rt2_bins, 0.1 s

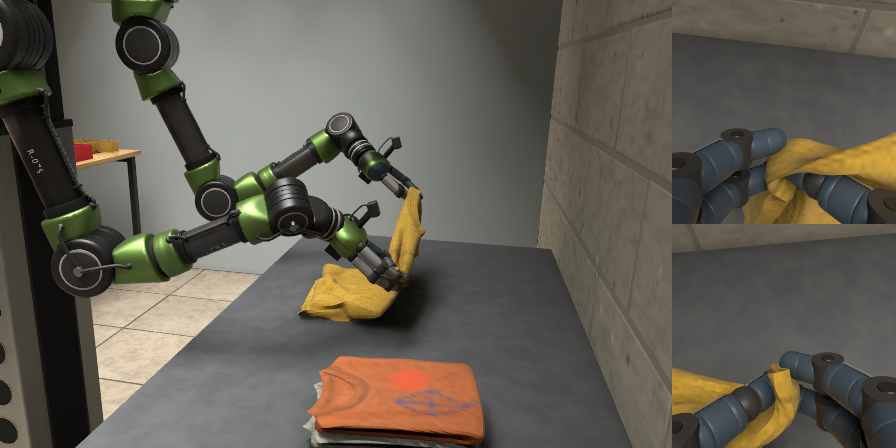R 688 -54 916, 79 0 -61, 0 -100 -1, 0, tips 0 -7 143, 12 6 145, -12 7 145. L 688 275 989, 79 0 -62, 0 -100 0, 0, tips 0 4 141, 12 -7 144, -12 -8 144. Base. Camera 771 -998 1268, -20 95 -26, 98 21 1

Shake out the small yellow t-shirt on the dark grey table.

0 128 128 128 128 128 128 255 128 128 128 128 128 128 128 128 128 128 128 128 128 128 128 255 128 128 128 128 128 128 128 128 128 128 128 128
